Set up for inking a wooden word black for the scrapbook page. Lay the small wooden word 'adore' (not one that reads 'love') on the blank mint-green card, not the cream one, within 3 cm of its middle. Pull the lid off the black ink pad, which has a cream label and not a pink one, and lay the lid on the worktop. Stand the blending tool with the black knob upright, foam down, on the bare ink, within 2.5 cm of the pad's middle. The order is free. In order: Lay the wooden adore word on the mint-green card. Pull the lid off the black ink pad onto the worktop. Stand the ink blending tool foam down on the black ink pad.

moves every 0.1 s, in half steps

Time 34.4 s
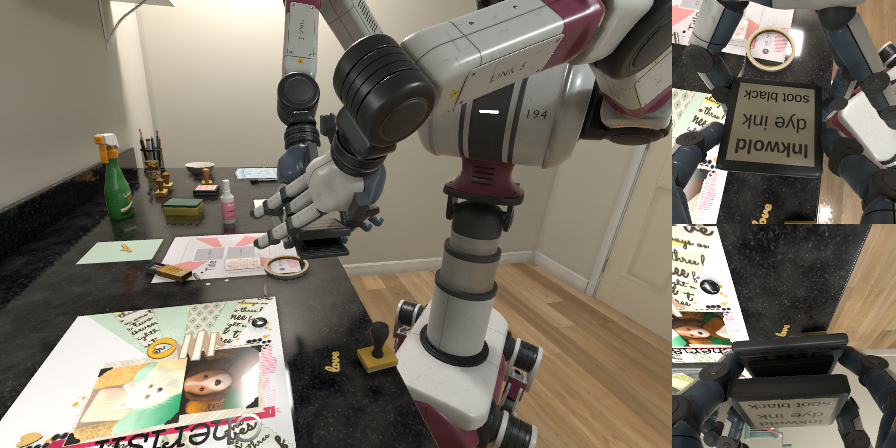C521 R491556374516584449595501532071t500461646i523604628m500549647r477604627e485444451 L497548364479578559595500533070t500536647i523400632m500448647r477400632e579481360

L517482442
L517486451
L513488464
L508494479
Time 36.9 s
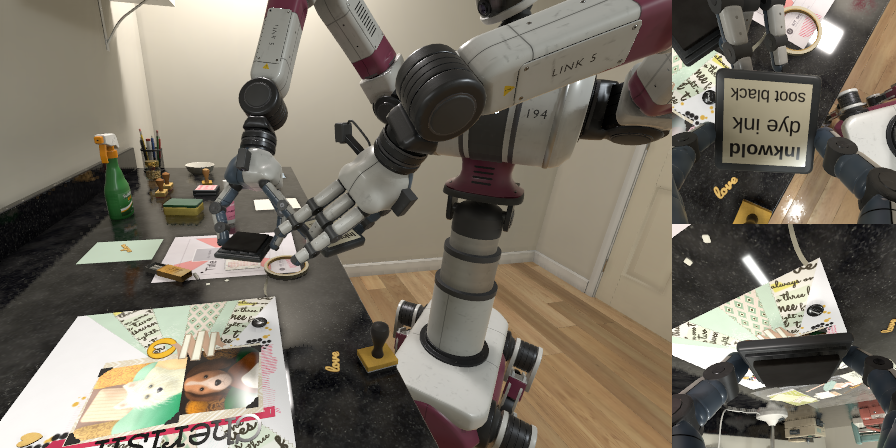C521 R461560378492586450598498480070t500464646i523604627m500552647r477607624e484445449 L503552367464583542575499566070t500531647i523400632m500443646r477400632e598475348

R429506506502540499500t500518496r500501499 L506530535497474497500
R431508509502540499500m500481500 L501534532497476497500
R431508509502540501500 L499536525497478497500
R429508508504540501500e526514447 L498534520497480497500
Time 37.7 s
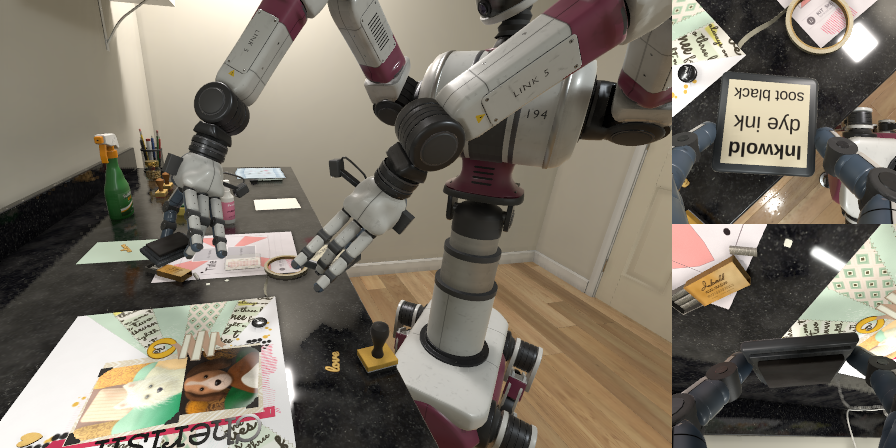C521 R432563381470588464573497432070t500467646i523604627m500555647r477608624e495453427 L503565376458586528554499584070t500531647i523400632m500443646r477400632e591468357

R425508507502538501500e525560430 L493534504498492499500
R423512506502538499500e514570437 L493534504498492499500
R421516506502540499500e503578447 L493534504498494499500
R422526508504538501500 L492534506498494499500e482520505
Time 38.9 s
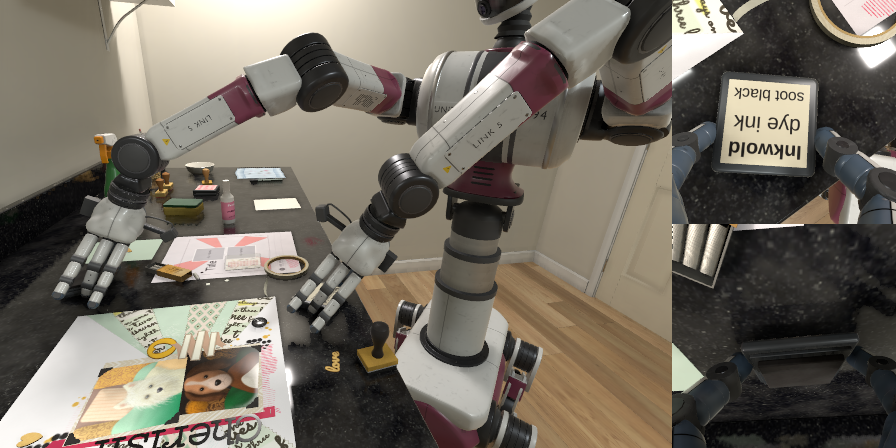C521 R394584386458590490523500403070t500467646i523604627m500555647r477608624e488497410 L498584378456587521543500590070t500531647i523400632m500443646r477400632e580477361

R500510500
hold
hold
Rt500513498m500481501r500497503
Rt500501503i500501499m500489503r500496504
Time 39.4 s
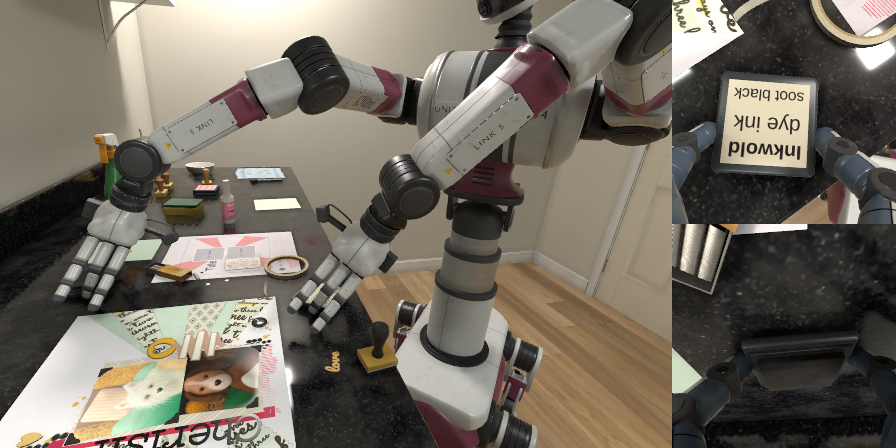C521 R394584386457590491523501403071t500467645i523604627m500555647r477608624e488497410 L499584378456587521543500591070t500531647i523400632m500443646r477400632e580477361

Rt500480505i500499500m500503503r500496504
Rt500463501i500499501m500515501r500497503
Rt500462498m500518498
Rt500470495
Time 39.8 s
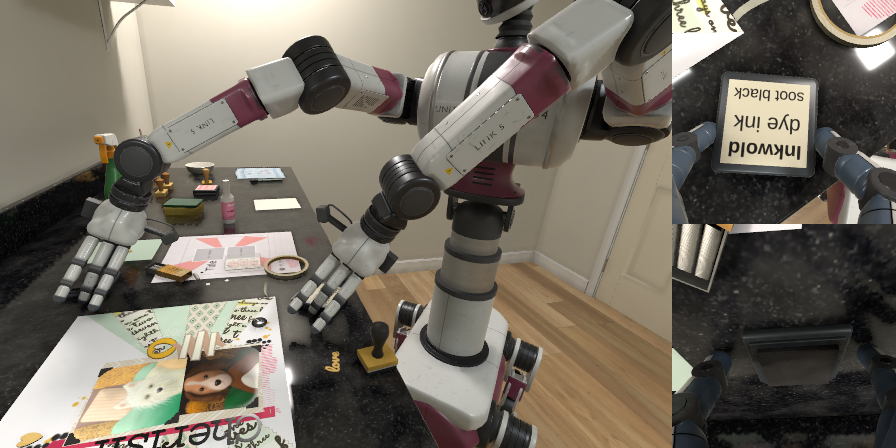C521 R394584385457590491523501403109t500442650i523602630m500568648r477603628e488497410 L499584378456587521542499591070t500531647i523400632m500443646r477400632e580478361

Rt500482495i500501499
Rt500487495m500503499
Rt500490495
R500492500t500505499m500493500 Lt500493499i500498498m500514501r500498498
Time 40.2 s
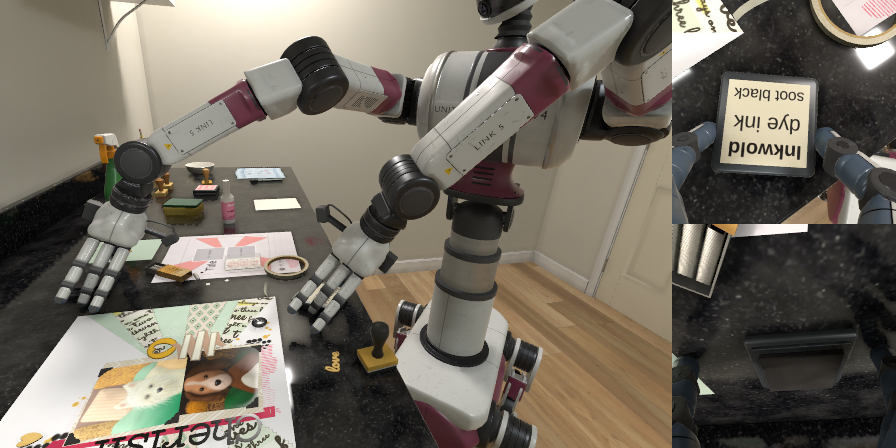C521 R394585386458590490523500403126t500423644i523602630m500574646r477603629e488497410 L499584378456587521543499590070t500531647i523400632m500443646r477400632e581478361

R502470501t500513501i500501499m500488500 L502506501t500499500i500499500m500501500r500499500
R508446500500498500500t500515501m500488500 L502504501t500501500m500499500
R518428497500496500500t500512500m500489499e521436500 Lt500503500i500499499m500498500r500499499
R536420492500488500500t500509500m500489500 L502498501t500505500i500501501m500498501r500501501
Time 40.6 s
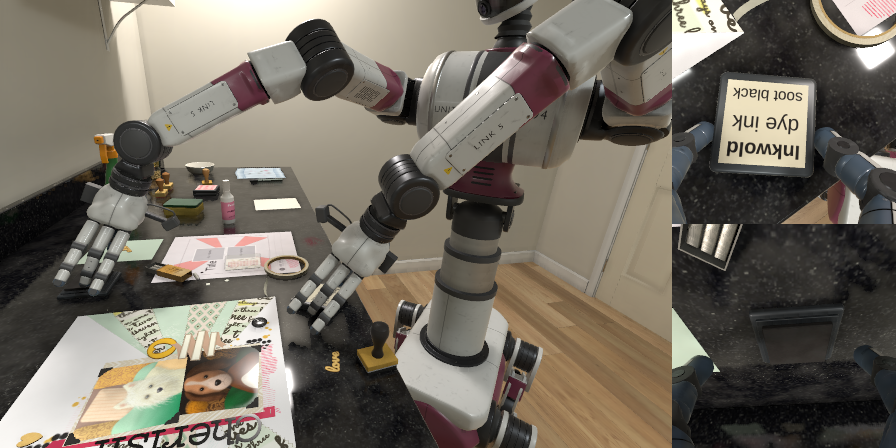C521 R396575386457590489525500403105t500437645i523601630m500559647r477603629e490489410 L498584378456587521543499590074t500532647i523401632m500440646r477401632e580477361

R556424485501478498500t500507500m500488500 L504488501t500511499i500500501m500494500r500500501
R577436479501468498500t500506500m500487500 L504470499t500524498i500498499m500488500r500498499
R585444473499464498500t500506500m500488500 L507448496t500523498i500497498m500493500r500497498
R590450472499460498500t500507500m500495500 L516436494m500499500
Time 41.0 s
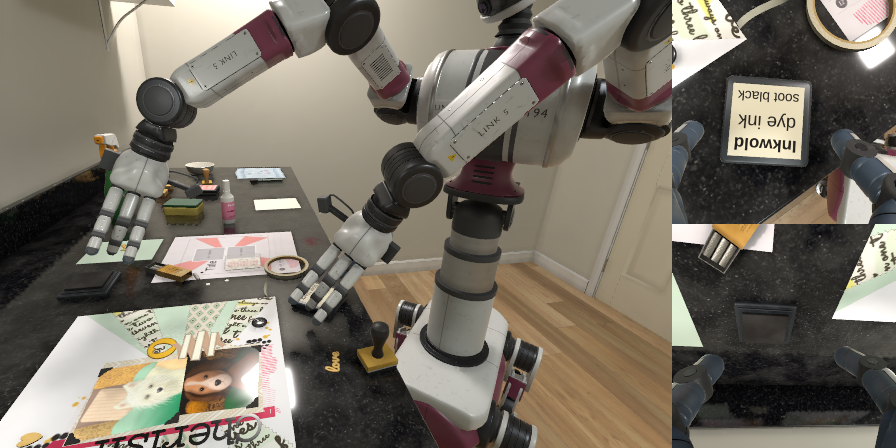C521 R410561381461590480544499410083t500445645i523601631m500545646r477603629e500470411 L500578378456587521543500590102t500550646i523399631m500430646r477399631e582472361

R589452474500460500500t500508500m500495500e543418529 L529432492t500508499i500498498m500505500r500498498
R591454473501460498500t500509500 L548436491m500506500
R591456473499460498500t500510500 L575442487i500498498m500506500r500498498
R590460470499460498500t500505500i500501499m500489499r500499501 L592448483t500501500m500506500
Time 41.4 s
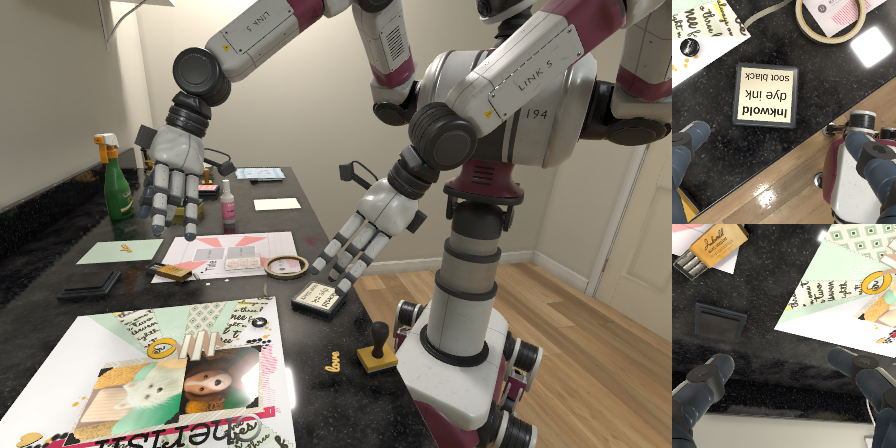C521 R429551376468590469568499426069t500453645i523601631m500540647r477603629e509454417 L510565376456587520543501590102t500557645i523400631m500437647r477400631e594460360

R590468472499458498500t500499499m500499500r500499500 L603454482m500507500
R588476472501458498500t500501499m500502500e524456532 L606456481i500497497r500497497
R588482472499460498500t500503500i500502498r500501499 L604456481
R588488472499460498500t500504500 L603456482
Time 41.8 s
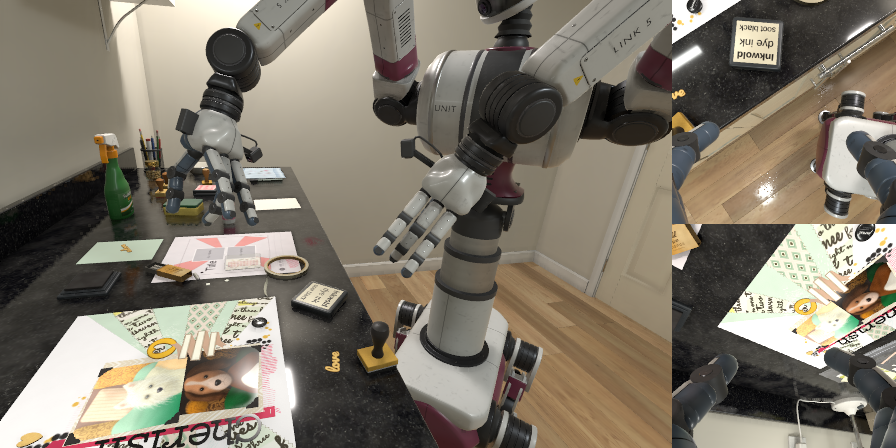C521 R445546370477590462584498446066t500455645i523600631m500538646r477601630e515445424 L528556373455587520543501590097t500558645i523400631m500443646r477400631e614449358

R587496474499460498500i500503497 L601458484e610472495
R585504473499460498500 L588464484e601482498
R585510473499460498500 L567474486e577490500
R585518473499460498500 L540484491e548494502
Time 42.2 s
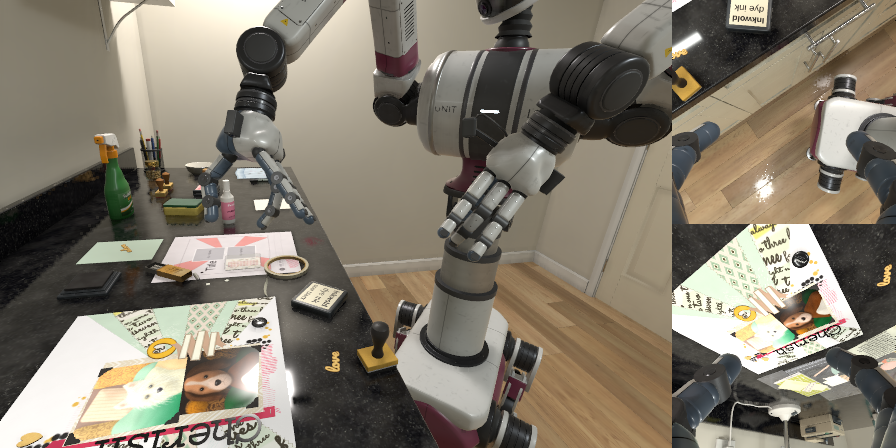C521 R467546364492589456597497476064t500458645i523600631m500540646r477603629e517441428 L549547370455587520543501590096t500558645i523400631m500443646r477400631e635444358

R583524472498460499500 L518494497e518498501
R583532474498460499500 Le502500501
R583534474499460498500
R583534474499460498500
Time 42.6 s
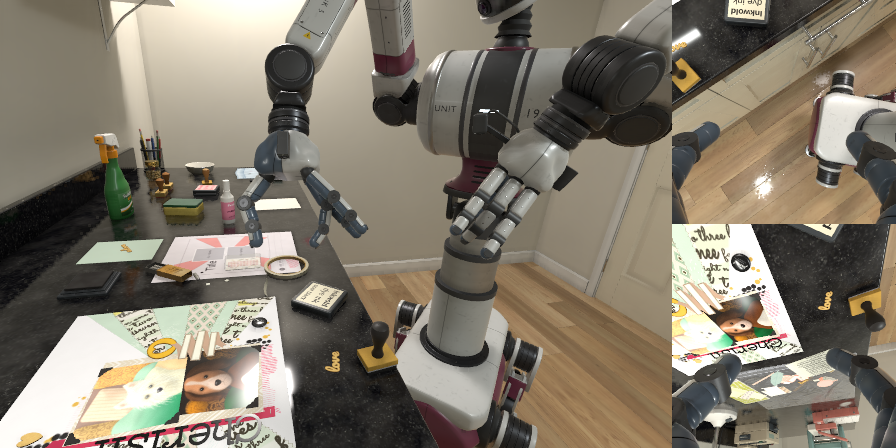C521 R484552358505589454600497505064t500458645i523600631m500540646r477603629e514441428 L551546369456587521543500590096t500558645i523400631m500443646r477400631e637444358

R583534472499460498500e481518488
R583538472498462499500e482524482
R581542474498466499500e488528476
R573542478499474498500e491528472
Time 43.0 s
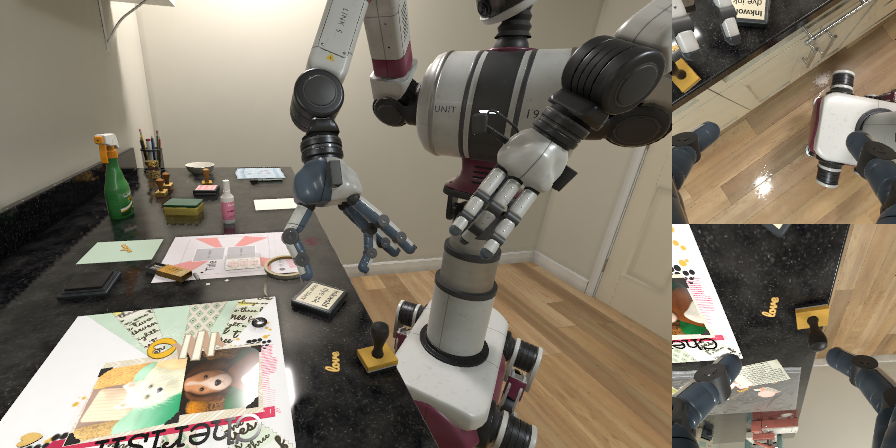C521 R502560353517588457595497531064t500458645i523600631m500540646r477603629e512446424 L551547369456587521543500590096t500558645i523400631m500443646r477400631e637444358

R557536483501484498500e492524477
R534526489e494518486
R514514496e495510494
Re496502499
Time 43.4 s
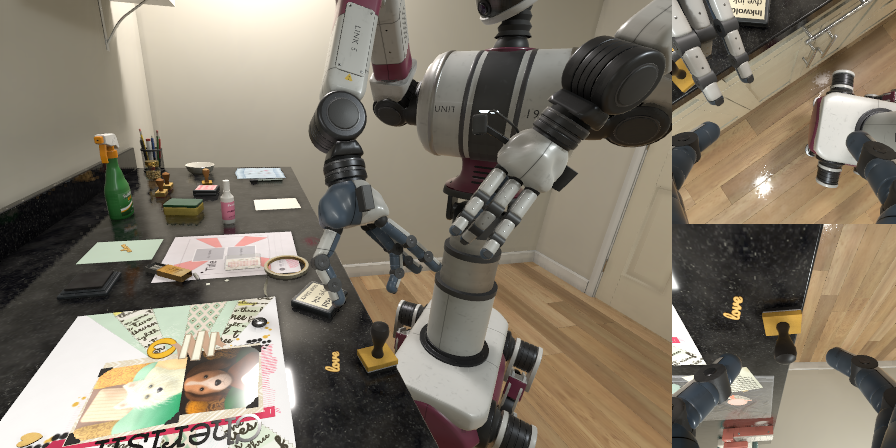C521 R510565351521588458592496538064t500458645i523600631m500540646r477603629e511450420 L551547369456587521543500590096t500558645i523400631m500443646r477400631e637444358

hold
hold
R502516492i500502498m500499500
R506532485500502500500t500504500i500501499m500494500r500498502
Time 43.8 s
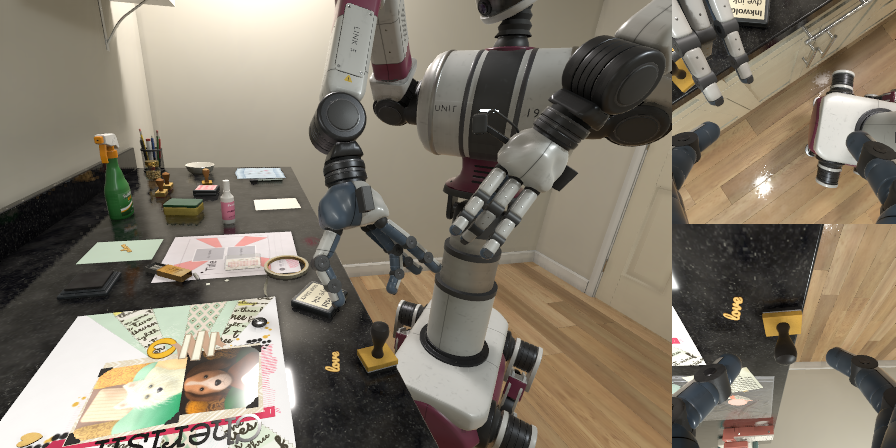C521 R511566350521588458592496538064t500458645i523600631m500540646r477603629e511451420 L551546369456587521543500590096t500558645i523400631m500443646r477400631e637443358

R511548478t500501500i500502498m500499500r500499501
R514556473498504501500i500504496
R515560471498504501500i500504496
R512556474498504499500
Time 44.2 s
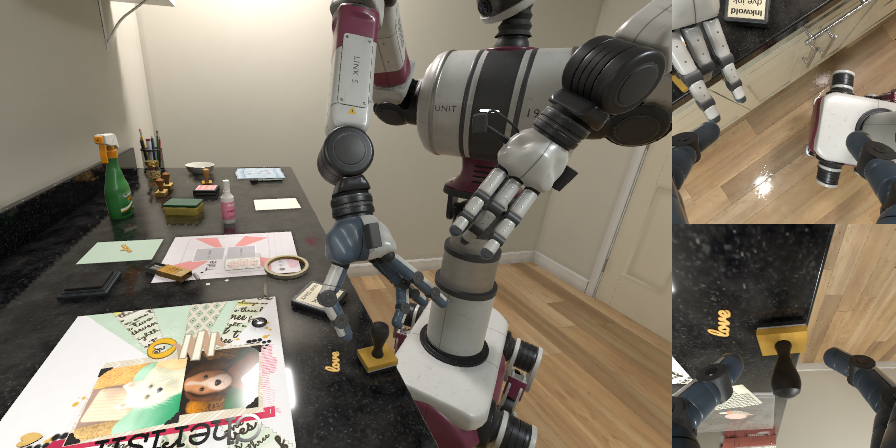C521 R513577345520588457593497536061t500459645i523600632m500538646r477602630e508460414 L551546369456587521543500590096t500558645i523400631m500443646r477400631e637443358

R510544480i500503498
R506530485
R504514493i500503497
Ri500501499
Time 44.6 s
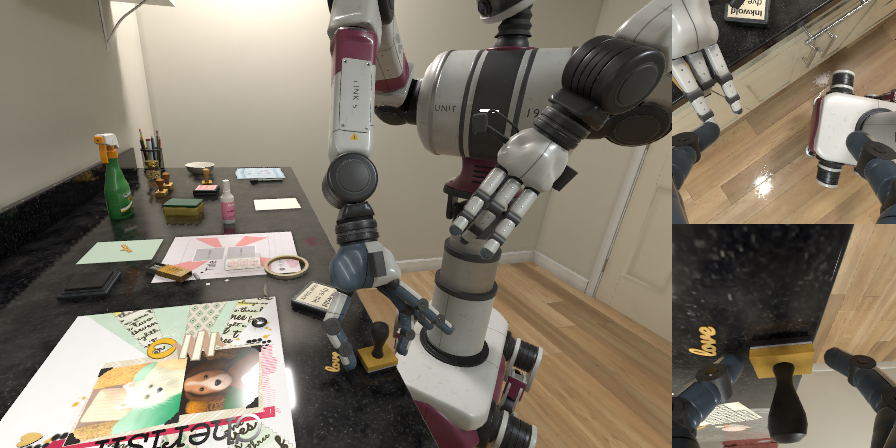C521 R515584342519588456594497535062t500459645i523602630m500538646r477602630e506466410 L551546369456587521543500590096t500558645i523400631m500443646r477400631e637443358

Ri500501499
hold
hold
Ri500501499m500495501r500501498
Rt500510500m500497501
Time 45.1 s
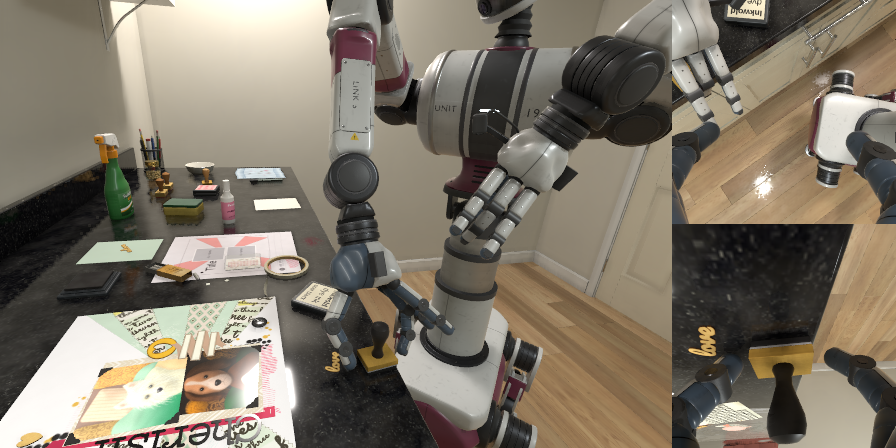C521 R515584342519588456594497535061t500459645i523603629m500538647r477602630e506466410 L551547369456587521543500590096t500558645i523400631m500443646r477400631e637444358

Rt500508501m500497502
Rm500497502r500501500
Rr500499502
R504504501m500495501r500500501
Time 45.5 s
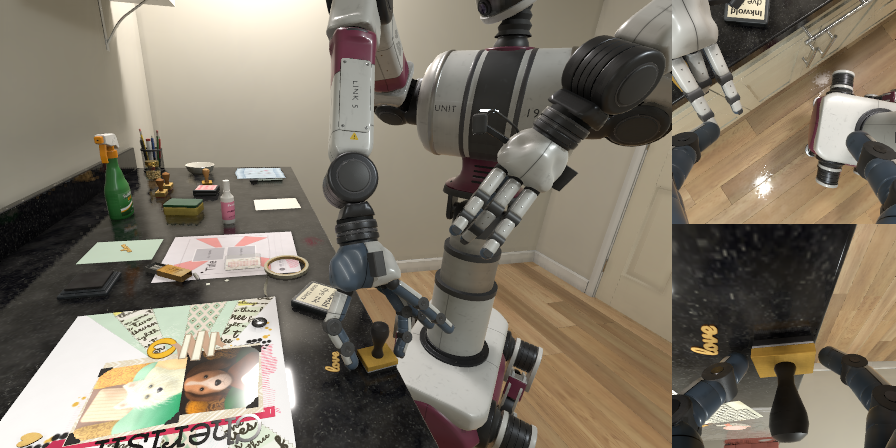C521 R514584341519588456594497535053t500463646i523603628m500534649r477604628e506466410 L551546369456587521543500590096t500558645i523400631m500443646r477400631e637444358

Rm500494500r500500499
Rm500494500r500502498
Rm500494500
Rm500494500r500503498
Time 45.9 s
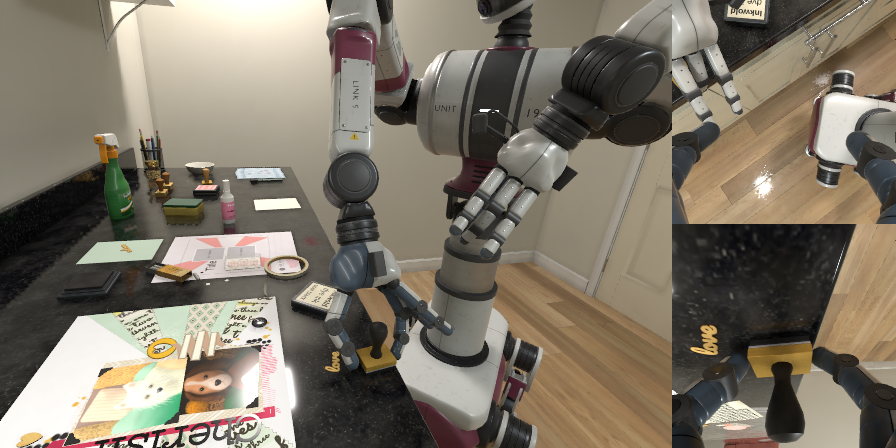C521 R514584341519588456594498535046t500464646i523603628m500528649r477602629e506466410 L551546369456587521543500590096t500558645i523400631m500443646r477400631e637444358

Rm500494500r500503497
Rm500493499
Rr500500499
R502500501r500499501
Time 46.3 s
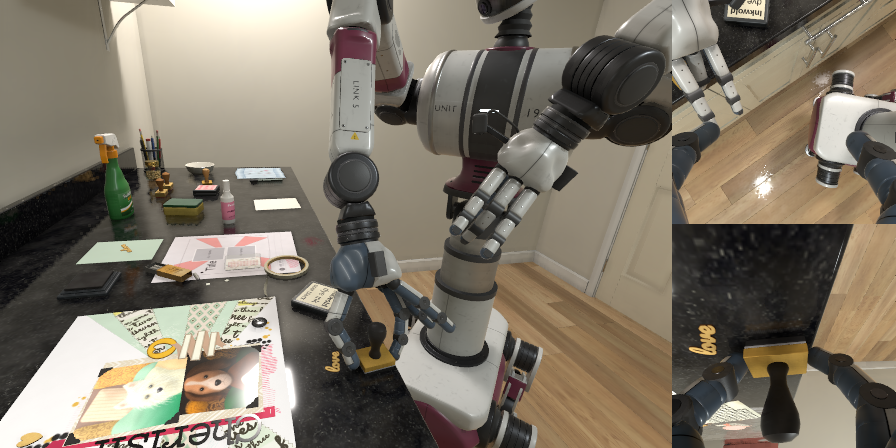C521 R515584341519588456594497535044t500464646i523603628m500525649r477604627e506466410 L551546369456587521543500590096t500558645i523400631m500443646r477400631e637444358

R500490500
R500476500t500504500
R500460500t500505500
R500460500t500506500
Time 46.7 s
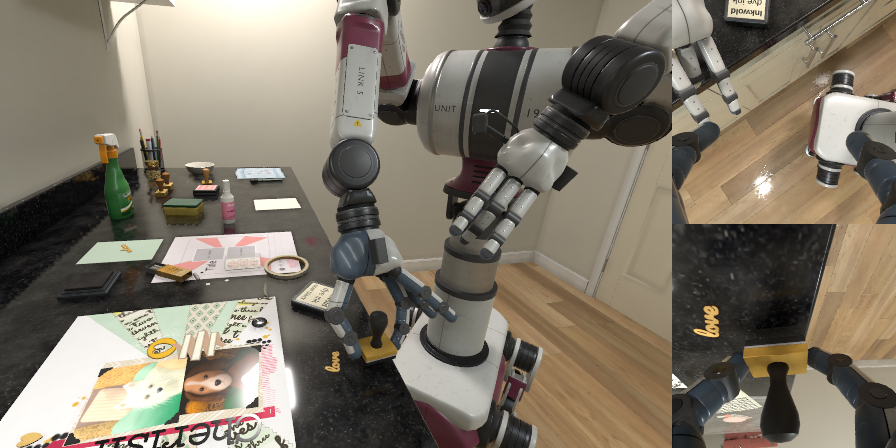C521 R515578341520588456594497535041t500465646i523603628m500524649r477604628e509462411 L551546369456587521543500590096t500558645i523400631m500443646r477400631e637444358

R500466500t500506500m500495499
R500478500t500506500
Rt500506500m500493498
hold
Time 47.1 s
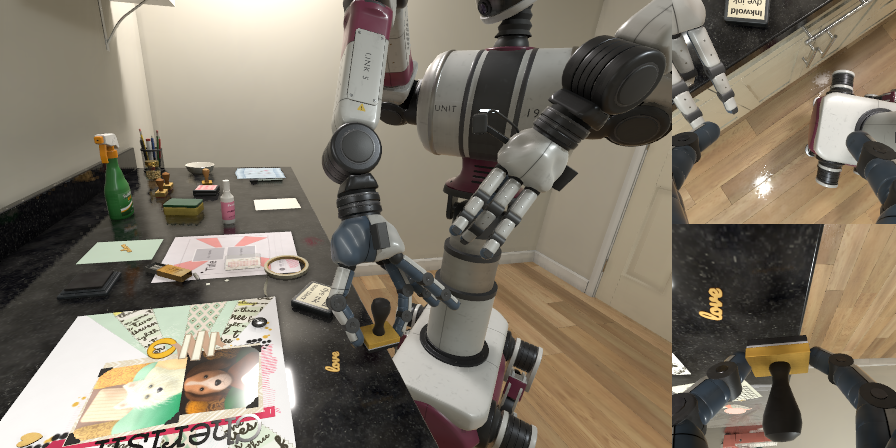C521 R515574342520588456594496535041t500466647i523603628m500525649r477604628e513459412 L551546369456587521543500590096t500558645i523400631m500443646r477400631e637444358

hold
hold
R489484503500506500500
R475468507500510500500
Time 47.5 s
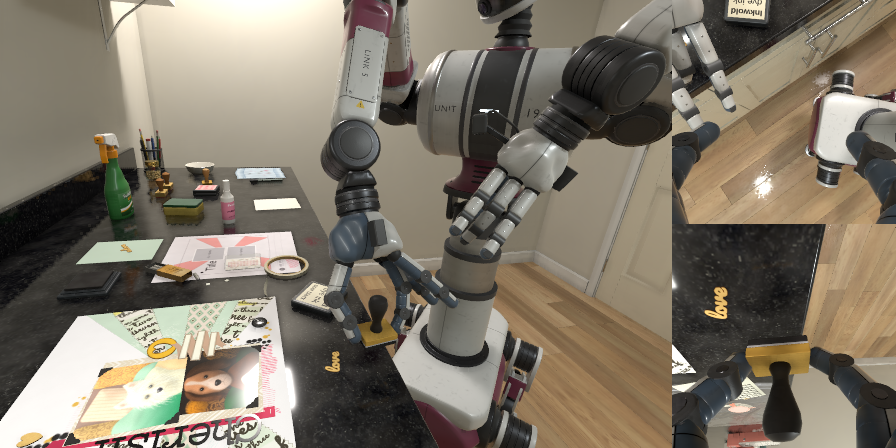C521 R513572342518588456594497533041t500467647i523603628m500525649r477604628e513458413 L551547369456587521543500590096t500558645i523400631m500443646r477400631e637444358

R458448515500516500500
R444436521502522501500e515454534
R428436527500528500500e513456535
R416450531500532500500e506466531
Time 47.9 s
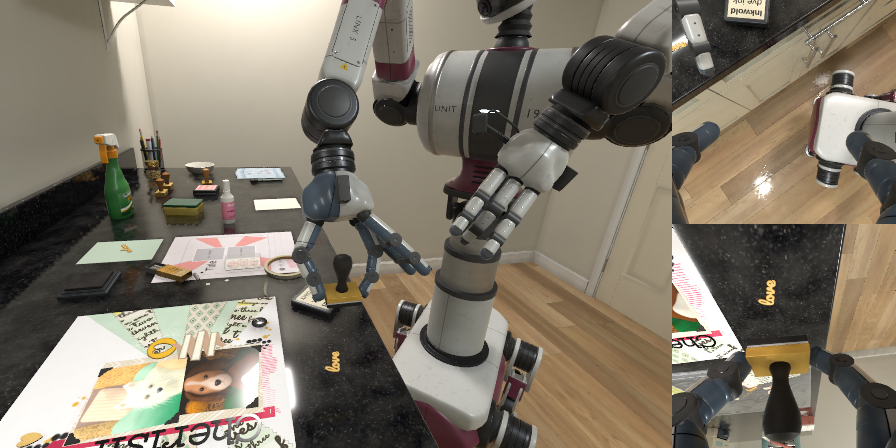C521 R503561346512588454598496519041t500467647i523603628m500525649r477604628e516449419 L551547369456587521543500590096t500558645i523400631m500443646r477400631e637444358

R405470532500534500500e491480522
R400488535502534501500e478492517
R398500535502534501500
R400508535499532502500
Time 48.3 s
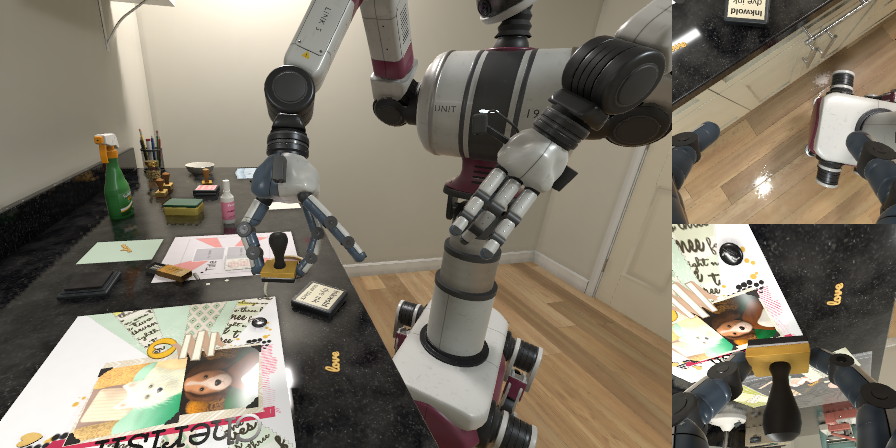C521 R482558353501588453600496495041t500467647i523603628m500525649r477604628e512447423 L551547369456587521543500590096t500558645i523400631m500443646r477400631e637444358

R400510535499534502500
R399510537502534501500
R400510535502534501500
R399508533499534502500e471518500
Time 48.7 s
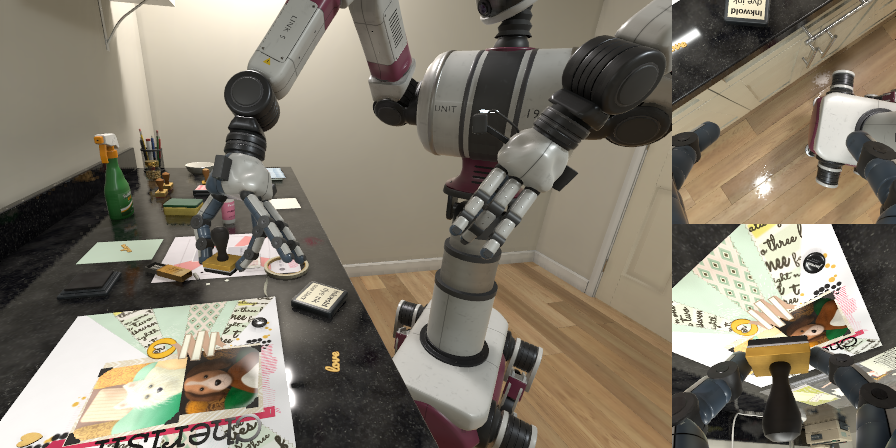C521 R458560361488588455595496468041t500467647i523603628m500525649r477604628e506449423 L551546369456587521543500590096t500558645i523400631m500443646r477400631e637444358

R398510535499536502500e470520497
R397510536499536502500e473524492 L500500500
R400510535501534502500e477530487
R401510533502534501500
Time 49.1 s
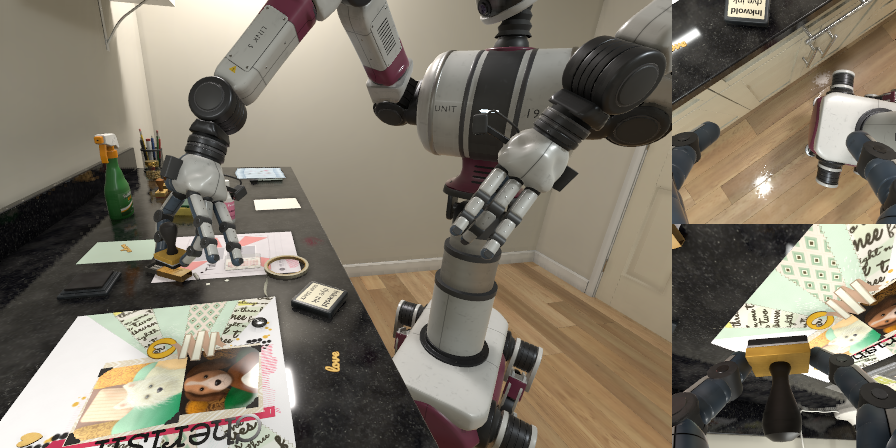C521 R439562367478588458585497448041t500467647i523603628m500525649r477604628e500455422 L552547369456587521543500590096t500558645i523400631m500443646r477400631e637444358

R399508533500534500500
R398508535499534502500
R400510535499534502500
R402512534499532502500
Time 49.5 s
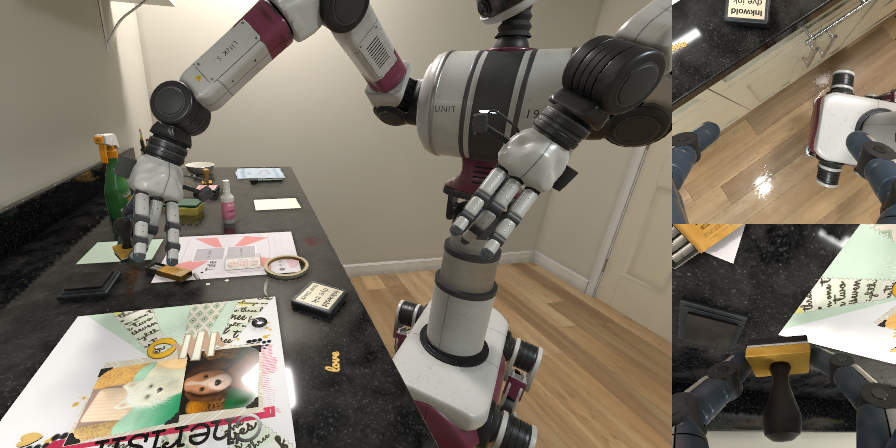C521 R415564376468588466568496427041t500467647i523603628m500525649r477604628e495464418 L551546369456587521543500590096t500558645i523400631m500443646r477400631e637444358

R408518529499528502500
R419526526499524502500e461554499
R435536523499516502500
R449542518499508502500
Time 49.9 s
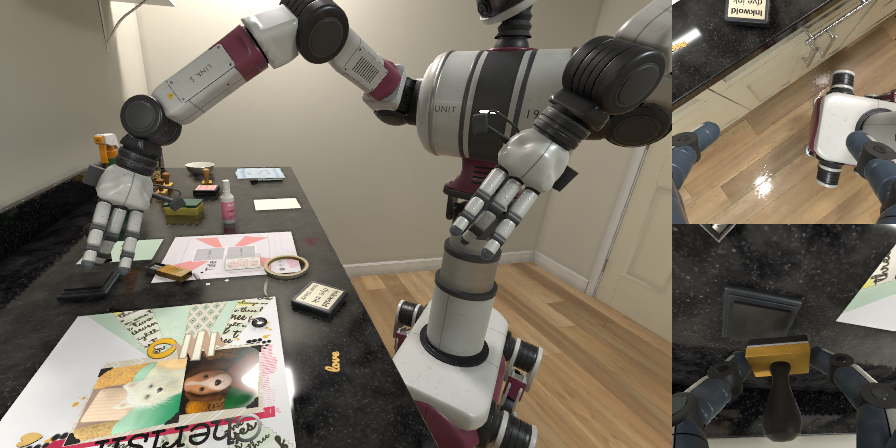C521 R399570381463588471557497418041t500467647i523603628m500525649r477604628e487476417 L551547369456587521543500590096t500558645i523400631m500443646r477400631e637444358

R461546513
R472548509
R486540504
R495528503
